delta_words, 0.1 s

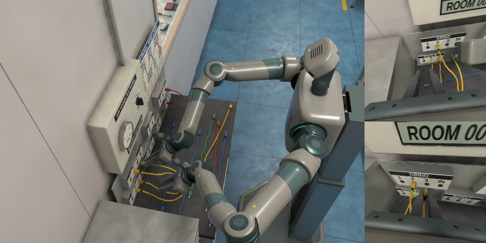R -228 1316 891, -72 69 1, 17 16 97, 16. L -149 1283 740, -69 71 16, 22 0 97, 30. Base. Camera 1515, -3 75 66, 100 4 0

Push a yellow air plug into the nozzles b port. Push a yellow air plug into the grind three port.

R left 3 up 1 away 1 tipaway 0 close 16 L right 0 B500500500
